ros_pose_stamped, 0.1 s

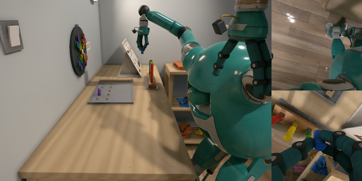R 204 -627 251, 1 -5 -100, 34 -94 5, 5, tips 0 -10 145, 12 11 146, -12 13 146. L 243 285 310, 0 0 -100, 0 -100 0, 126, tips 0 75 145, 12 -74 147, -12 -74 147. Base. Camera 580 645 441, -23 -91 -35, -97 25 0
right_pose: {position: {x: 0.2044, y: -0.6273, z: 0.2508}, orientation: {x: 0.984, y: 0.175, z: 0.000, w: 0.024}}
right_gripper: {position: 0.0053}
right_thumb: {thumb_x: 0.0000, thumb_y: -0.0104, thumb_z: 0.1451}
right_index: {index_x: 0.0115, index_y: 0.0111, index_z: 0.1458}
right_middle: {middle_x: -0.0115, middle_y: 0.0129, middle_z: 0.1462}
left_pose: {position: {x: 0.2425, y: 0.2852, z: 0.3096}, orientation: {x: 1.000, y: 0.000, z: 0.000, w: 0.000}}
left_gripper: {position: 0.1261}
left_thumb: {thumb_x: 0.0000, thumb_y: 0.0751, thumb_z: 0.1454}
left_index: {index_x: 0.0115, index_y: -0.0740, index_z: 0.1466}
left_middle: {middle_x: -0.0115, middle_y: -0.0740, middle_z: 0.1466}
base: {forward: 0.0000, left: 0.0000, turn_left: 0.000}

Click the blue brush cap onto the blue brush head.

right_pose: {position: {x: 0.1619, y: -0.6555, z: 0.2442}, orientation: {x: 0.988, y: 0.153, z: -0.003, w: 0.025}}
right_gripper: {position: 0.0000}
right_thumb: {thumb_x: 0.0000, thumb_y: 0.0035, thumb_z: 0.1384}
right_index: {index_x: 0.0115, index_y: 0.0012, index_z: 0.1417}
right_middle: {middle_x: -0.0115, middle_y: -0.0002, middle_z: 0.1410}
left_pose: {position: {x: 0.2423, y: 0.2851, z: 0.3098}, orientation: {x: 1.000, y: 0.000, z: 0.000, w: 0.000}}
base: {forward: -0.0002, left: -0.0001, turn_left: 0.000}
